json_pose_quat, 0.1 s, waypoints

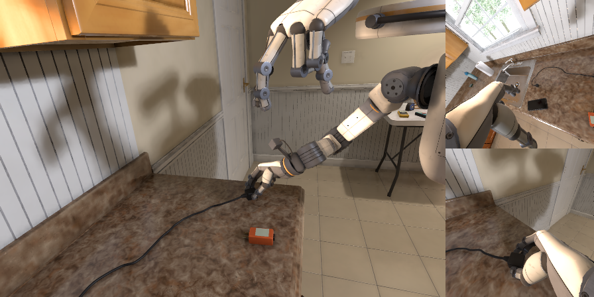R 412 -380 50, 61 -13 -78, -21 -98 -1, 24, tips 15 26 124, 25 64 126, 6 65 125, -10 43 56, -22 42 51. L 526 -72 411, 0 0 -100, -100 0 0, 96, tips 15 12 123, 23 -106 124, 6 -106 125, -10 -40 66, -21 -39 60. Camera 773 196 478, -39 -84 -37, -89 45 -8
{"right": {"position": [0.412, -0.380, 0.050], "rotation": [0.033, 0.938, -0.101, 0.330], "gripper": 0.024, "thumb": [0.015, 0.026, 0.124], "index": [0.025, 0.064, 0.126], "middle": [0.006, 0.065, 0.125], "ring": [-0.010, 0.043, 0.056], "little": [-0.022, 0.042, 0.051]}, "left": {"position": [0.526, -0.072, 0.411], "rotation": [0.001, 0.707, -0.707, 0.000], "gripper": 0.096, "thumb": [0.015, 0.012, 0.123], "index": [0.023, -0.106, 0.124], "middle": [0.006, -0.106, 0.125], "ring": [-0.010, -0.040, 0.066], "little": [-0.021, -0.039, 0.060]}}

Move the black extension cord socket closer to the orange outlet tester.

{"right": {"position": [0.397, -0.374, 0.044], "rotation": [0.036, 0.938, -0.110, 0.327], "gripper": 0.010, "thumb": [0.019, 0.056, 0.113], "index": [0.022, 0.048, 0.120], "middle": [0.006, 0.051, 0.119], "little": [-0.021, 0.041, 0.052]}, "left": {"position": [0.526, -0.072, 0.412], "middle": [0.005, -0.106, 0.125]}}
